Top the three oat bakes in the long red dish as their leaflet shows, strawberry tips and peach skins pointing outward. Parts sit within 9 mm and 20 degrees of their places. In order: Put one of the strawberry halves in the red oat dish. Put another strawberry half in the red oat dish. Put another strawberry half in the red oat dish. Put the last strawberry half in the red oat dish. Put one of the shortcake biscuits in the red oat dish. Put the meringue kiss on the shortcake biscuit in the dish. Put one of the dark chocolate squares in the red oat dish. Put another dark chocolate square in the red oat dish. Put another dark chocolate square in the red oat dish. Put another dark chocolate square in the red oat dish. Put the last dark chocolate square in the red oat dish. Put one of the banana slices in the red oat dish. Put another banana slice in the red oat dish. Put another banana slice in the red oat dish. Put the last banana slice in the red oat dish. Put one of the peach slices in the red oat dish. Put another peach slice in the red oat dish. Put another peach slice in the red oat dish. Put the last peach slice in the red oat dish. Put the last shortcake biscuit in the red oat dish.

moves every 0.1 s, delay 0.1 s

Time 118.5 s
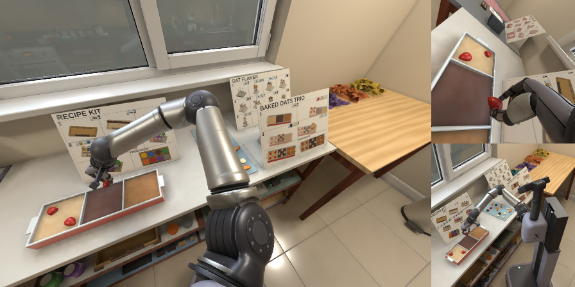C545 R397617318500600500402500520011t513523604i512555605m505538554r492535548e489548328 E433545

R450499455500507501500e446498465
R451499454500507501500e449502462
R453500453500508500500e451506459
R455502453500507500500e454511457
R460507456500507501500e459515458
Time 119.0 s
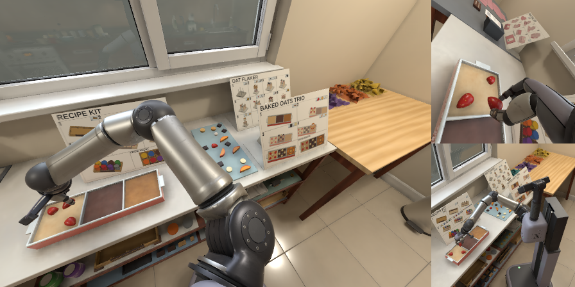C545 R375618299500600500405500531011t513523604i512555605m505538554r492535548e465547313 E433545

R466513462500505501500
R477517473500504501500
R486517483501503501500
R494511492
R498505496
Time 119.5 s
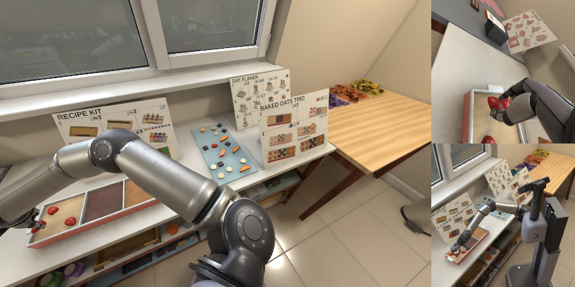C545 R361623285500600499408500539011t513523604i512555605m505538554r492535548e451554298 E433545

hold
R501500499500500500500
hold
R501500499
R502504499
R503509499
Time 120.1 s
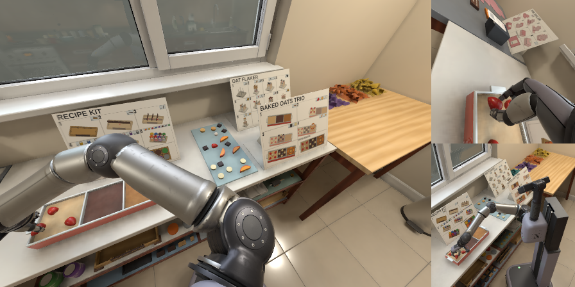C545 R360625284500600500408500539011t513523604i512555605m505538554r492535548e450555297 E433545

R502513499
R501513499
R500509499500500500500
hold
R501500499
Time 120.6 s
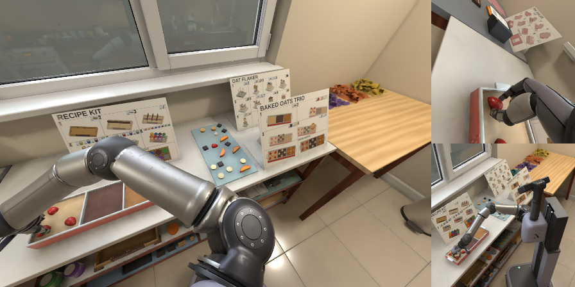C545 R361630284500600500408500539011t513523604i512555605m505538554r492535548e449557296 E433545

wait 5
R501499500
hold
hold
R501499499
hold
hold
Rt500503499i501497499
R501498499t500501500i500499500
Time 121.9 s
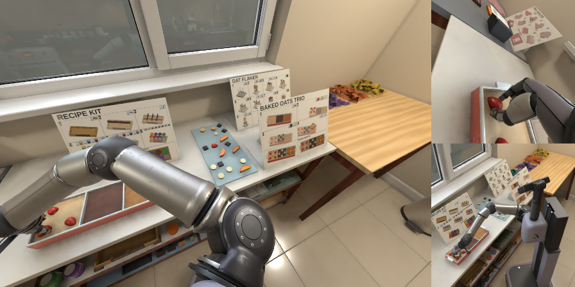C545 R361630284500600500408500539011t513523604i512555605m505538554r492535548e449557297 E433545

Rt500498500i500501500
Rt500497500i500503500
Rt500496500i500504500
Rt500494500i500507500m500499502r500500502
Rm500499505r500499504
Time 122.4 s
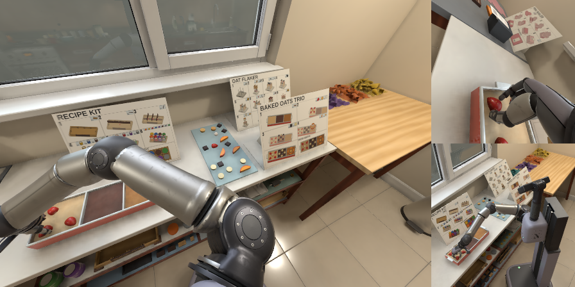C545 R361630284500600500408500539016t512520605i513559605m505538554r492535548e449557297 E433545

Rm500499506r500499505
Ri500501500m500500505r500499505
Rm500500504
R500498499
R500495499
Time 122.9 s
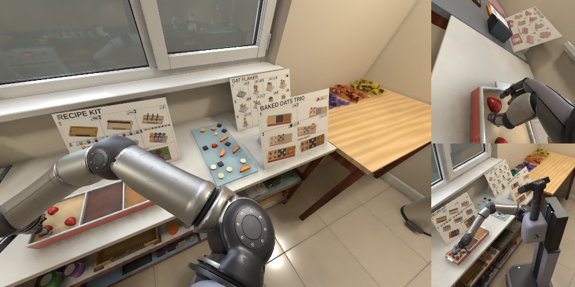C545 R361630284500600500408500539022t512515605i513564605m505536561r492534555e449557297 E433545

R501489499
R502479500
R511473507e512484513
R524471516
R537476527
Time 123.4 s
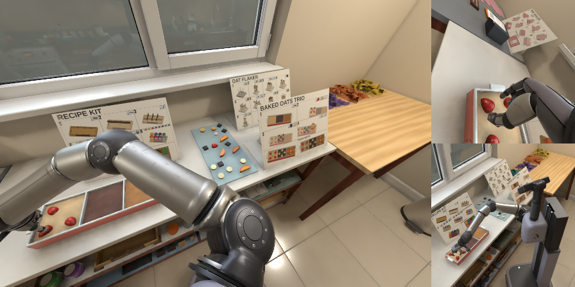C545 R363623285500600500408500539022t512515605i513564605m505536562r492534555e451553298 E433545

R547483533500499500500
R552492536e544481540
R554497537
R554499538500501499500
R554499538
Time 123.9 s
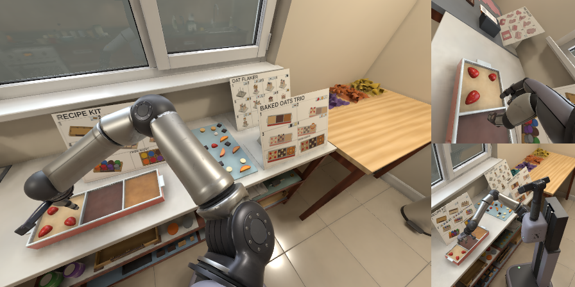C545 R384617300499600500408499539022t512515605i513564605m505536562r492534555e468543313 E433545

R554500538500503499500e554499532
R554500538500504499500
R554500538500505499500
R554499538500505499500
R554500538500506499500
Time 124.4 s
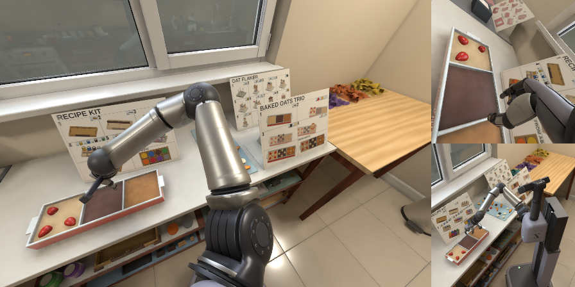C545 R407617317500600500410500543022t512515605i513564605m505536562r492534555e492543327 E433545

R554500538500508499500e566529518
R554500538500509499500e568543515
R554500538500510499500e569568511
R552500536501510499500e565595503
R550501535500510499500e554604492
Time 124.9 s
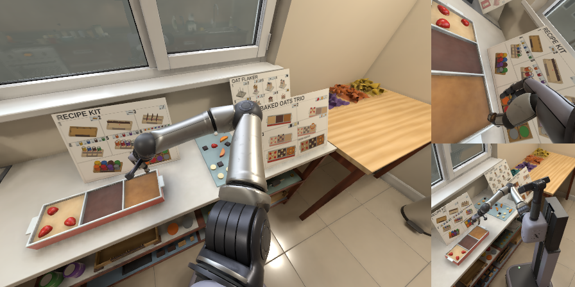C545 R431617334499600499416500554022t512515605i513564605m505536562r492534555e522558334 E433545

R550501535500511499500e542589481
R554501539500514498500e539564474
R556500540501516498500e534546472
R556500540501517498500e529538472
R555500540501517499500
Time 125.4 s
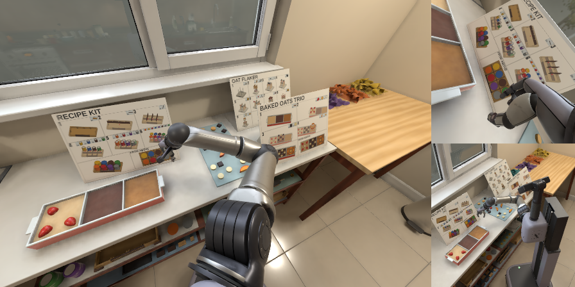C545 R454617349499600499427500569022t512515605i513564605m505536562r492534555e542594326 E433545

R555500540501518499500
R555500540500518499500
R555501540500520498500
R554503539500520499500e511511484
R553507538501521499500e509511485
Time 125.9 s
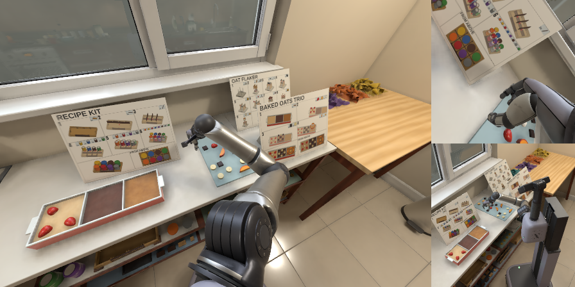C545 R478618366499600499449500586022t512515605i513564605m505536562r492534555e550605315 E433545

R550514536501521499500e508510486
R543520531501519499500e507508487
R533524524500516499500e505507489
R521524515500511499500e503507491
R510519508
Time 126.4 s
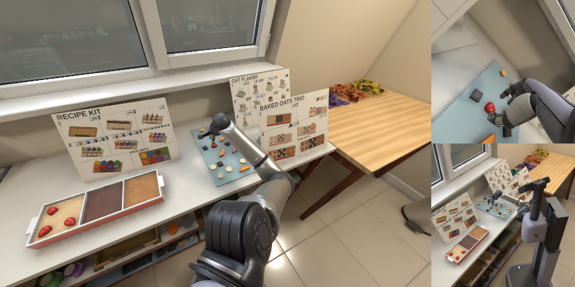C545 R497625380500600499475500597022t512515605i513564605m505536562r492534555e554609309 E433545

R504511502
R500504500501501500500
hold
hold
hold
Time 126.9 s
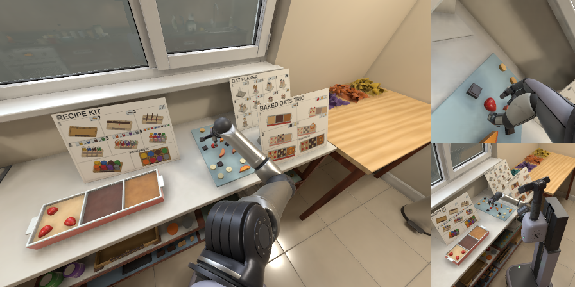C545 R499629381500600500478500598022t512515605i513564605m505536562r492534555e554611307 E433545

hold
hold
hold
R498499499
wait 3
R499500504500498500500
R498503507500496500500
R498510508499494500500
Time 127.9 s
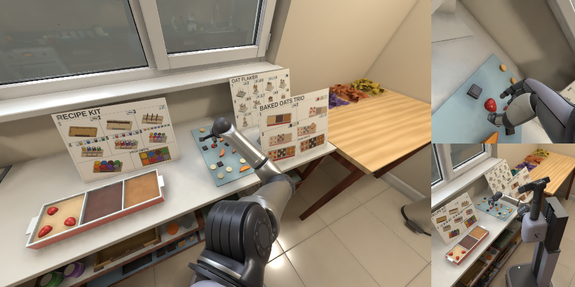C545 R499629381500600500478500598022t512515605i513564605m505536562r492534555e554610308 E433545

R498517505500495500500
R499519502500496500500
R499517500
R500510499
R499505499
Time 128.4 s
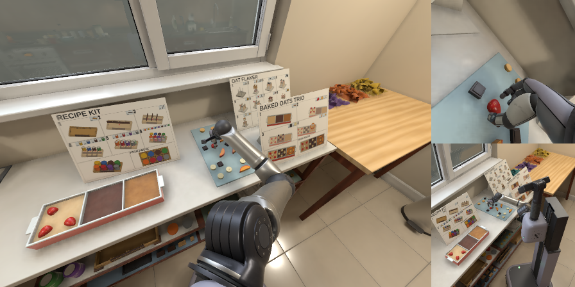C545 R498636384500600500471500596022t512515605i513564605m505536562r492534555e554611307 E433545

hold
hold
hold
Rt500505500i500495500
hold
Rt500505500i500495500
